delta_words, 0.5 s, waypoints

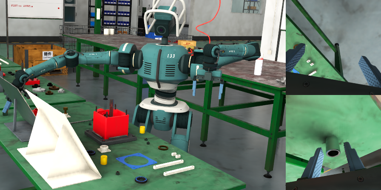R -724 618 2105, -43 90 -3, 8 1 -100, 42. L 324 406 1802, -1 100 0, 96 1 -27, 110. Base. Camera 654, 1 23 97, 100 -6 0

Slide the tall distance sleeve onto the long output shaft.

R up 1 close 42 B500500500
